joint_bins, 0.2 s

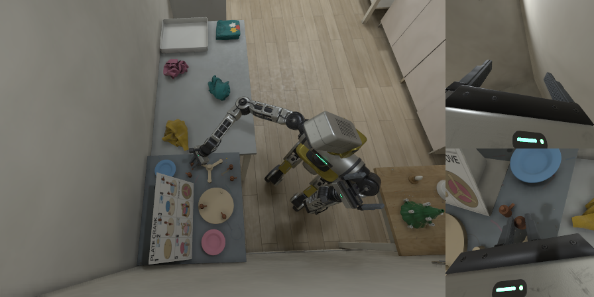R joints 57 70 -65 83 -123 45 34, 573 -490 925, 65 -15 -75, -22 -98 0, 23. L joints 36 -14 -23 138 34 26 129, 222 179 1440, -19 31 93, 19 94 -28, 110. Torso joints 430. Base. Camera 691 -27 2233, -23 -30 -93, -75 66 -3

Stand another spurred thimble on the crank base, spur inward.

127 125 130 163 93 159 182 0 128 128 128 128 128 128 128 255 128 128 128 128
